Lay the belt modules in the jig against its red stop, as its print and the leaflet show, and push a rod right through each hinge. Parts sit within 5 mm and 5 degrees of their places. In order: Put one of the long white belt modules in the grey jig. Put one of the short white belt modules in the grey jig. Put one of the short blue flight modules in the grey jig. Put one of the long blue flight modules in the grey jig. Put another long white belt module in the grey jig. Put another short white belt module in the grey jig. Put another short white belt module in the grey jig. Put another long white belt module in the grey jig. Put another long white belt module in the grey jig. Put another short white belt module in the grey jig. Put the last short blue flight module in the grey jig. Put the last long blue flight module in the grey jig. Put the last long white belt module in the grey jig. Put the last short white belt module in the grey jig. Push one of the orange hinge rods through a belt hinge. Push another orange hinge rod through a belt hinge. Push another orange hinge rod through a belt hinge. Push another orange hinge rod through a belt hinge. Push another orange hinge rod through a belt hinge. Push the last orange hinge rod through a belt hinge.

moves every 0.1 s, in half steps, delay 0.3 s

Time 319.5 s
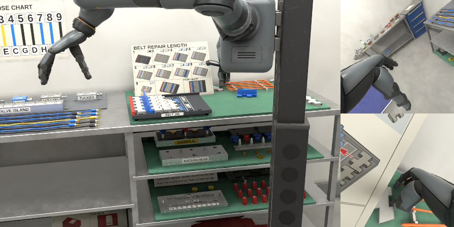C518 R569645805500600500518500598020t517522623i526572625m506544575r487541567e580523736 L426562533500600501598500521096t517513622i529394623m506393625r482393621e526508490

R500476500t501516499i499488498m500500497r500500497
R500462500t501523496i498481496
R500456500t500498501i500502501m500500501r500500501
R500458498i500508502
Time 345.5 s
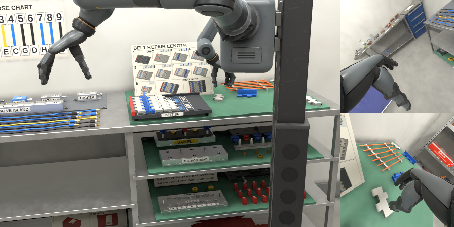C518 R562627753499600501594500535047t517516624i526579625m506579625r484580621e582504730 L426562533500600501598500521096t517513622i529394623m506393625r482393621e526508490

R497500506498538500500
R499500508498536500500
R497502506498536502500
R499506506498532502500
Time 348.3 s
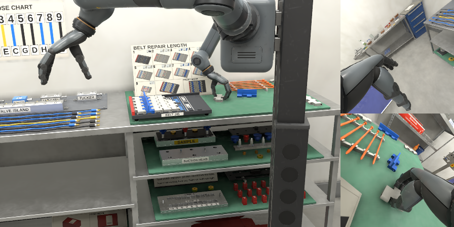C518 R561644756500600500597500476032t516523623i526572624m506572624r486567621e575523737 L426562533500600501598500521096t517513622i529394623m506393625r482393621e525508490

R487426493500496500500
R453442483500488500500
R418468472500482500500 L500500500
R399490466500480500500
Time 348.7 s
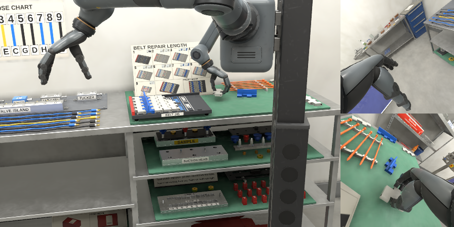C518 R560637756500600500597500476032t516523623i526572624m506572624r486567621e577517736 L426562533500600501598500521096t517513622i529394623m506393625r482393621e526508490

R395500465500478498500
R393502463500478498500
R395502463500478500500
R397502463500478500500
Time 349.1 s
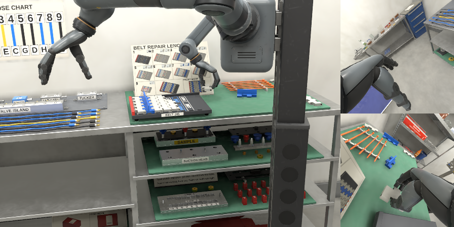C518 R542628750500600500599500490032t516523623i526572624m506572624r486567621e575516736 L426563533500600501598500521096t517513622i529394623m506393625r482393621e526508490

R401504464500480500500
R411512471500484502500
R426522478500488500500
R445528486
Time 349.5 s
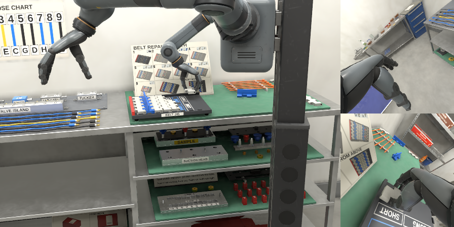C518 R519629742500600500600500507032t516523623i526572624m506572624r486567621e564528737 L426562533500600501598500521096t517513622i529394623m506393625r482393621e526508490

R465526492
R484516496
hold
hold
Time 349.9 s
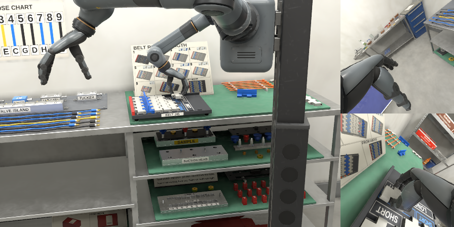C518 R505633738501600500599499514032t516523623i526572624m506572624r486567621e552538736 L426563533500600501598500521096t517513622i529394623m506393625r482393621e526508490

R502498500500500502500
hold
hold
R494506503
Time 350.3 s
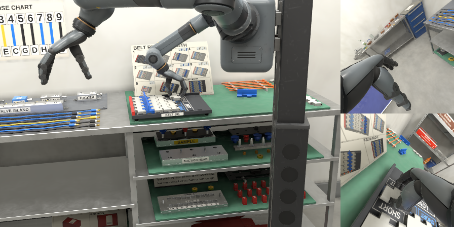C518 R504635737500600500599500514032t516523623i526572624m506572624r486567621e550540735 L426562533500600501598500521096t517513622i529394623m506393625r482393621e526508490

R487512507502500498500
R485510505
R486506501t503517496m500494499r500498499
R490502499
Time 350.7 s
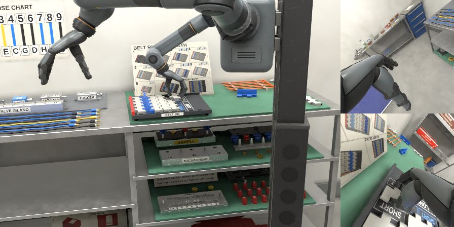C518 R503635738500600500599500514032t516523623i526572624m506572624r486567621e550540735 L426562533500600501598500521096t517513622i529394623m506393625r482393621e526508490

R498500500t503513497i499491498m500496499r500499500
Rt501504499i500497499m500499499r500501500
Rt500499500i500501500m500501500r500502501
R502500500m500502500r500502500
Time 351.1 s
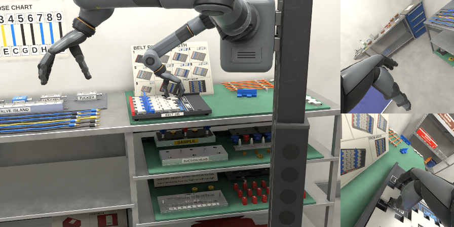C518 R500637738501600501599499514032t516523623i526572624m506572624r486566621e547542734 L426563533500600501598500521096t517513622i529394623m506393625r482393621e526508490

Rt500499500i500502500m500502500r500503500
Rt500498500i500502500m500502500r500503500
Ri500502500m500502500
Ri500501500m500501500
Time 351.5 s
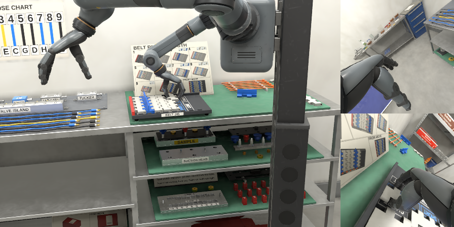C518 R500637738501600501599499514036t517521623i526573624m506574624r486568621e547542734 L426562533500600501598500521096t517513622i529394623m506393625r482393621e526508490

R500500500500502504500m500499500
R504496500500502516500m500499500e525474511
R510492503501500530500
R512490501502500536500i500499500
R510490499502500536500t500499500r500502500
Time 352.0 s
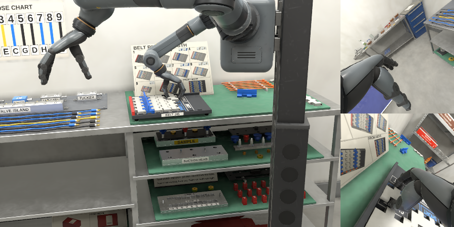C518 R500637738500600501599500513039t516519623i526575624m506576624r485570621e547542734 L426563533500600501598500521096t517513622i529394623m506393625r482393621e526508490

R509492495501500528500i500500501m500501500r499506500
R509496489500500518500i500501500
R505500486
R499500490500498502500
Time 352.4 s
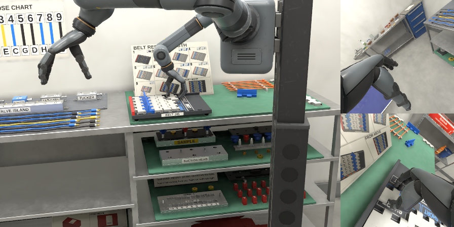C518 R502635738475597503596524513039t516519623i526575624m506575624r485571621e559532737 L426562533500600501598500521096t517513622i529394623m506393625r482393621e526509490

hold
R500500498500500500500
R502500500
hold
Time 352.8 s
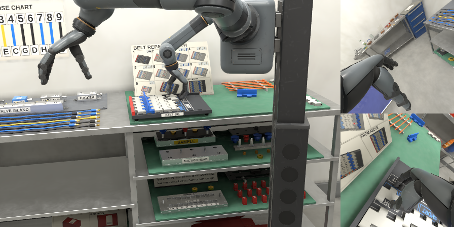C518 R502634736467594503594532514040t516519623i526575624m506576624r485576621e563529737 L426563533500600501598500521096t517513622i529394623m506393625r482393621e526509490

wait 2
R496500500
R492500497
R488500497
R486500495
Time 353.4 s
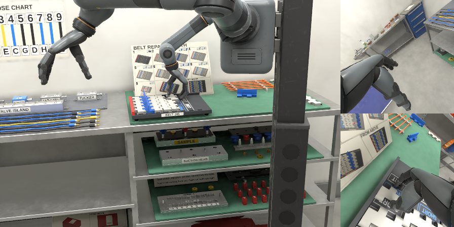C518 R502634736467594503594532514041t516519623i526576624m506576624r485576621e563529737 L426562533500600501598500521096t517513622i529394623m506393625r482393621e526509490

R483500494
R480500496
R482500498
R486500499
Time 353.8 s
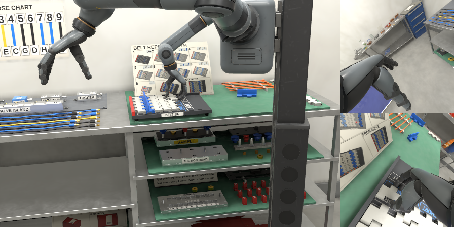C518 R500634735467594503594532514041t516519623i526576624m506576624r485576621e561531737 L426562533500600501598500521096t517513622i529394623m506393625r482393621e526509490

R492500499
hold
hold
hold
